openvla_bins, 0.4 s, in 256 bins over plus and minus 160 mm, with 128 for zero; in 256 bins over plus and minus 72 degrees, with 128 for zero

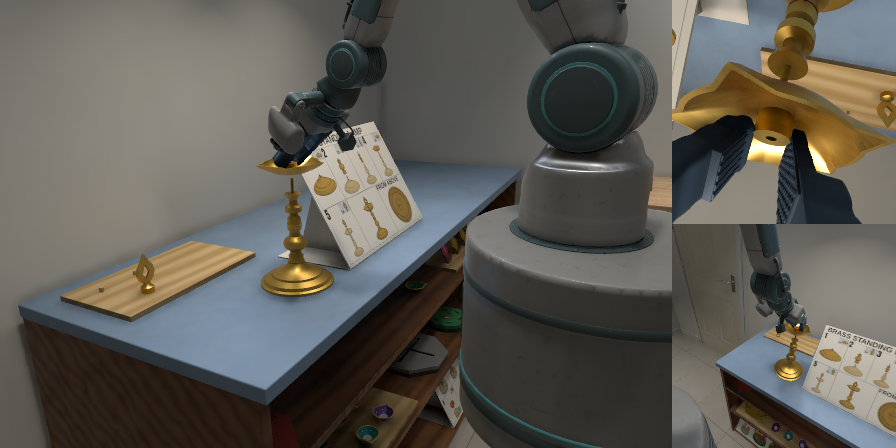R -100 -121 1021, -54 54 65, -63 25 -74, 22. Base. Camera 439, -3 -95 -30

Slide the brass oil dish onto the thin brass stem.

129 131 129 128 128 128 0 128 128 128
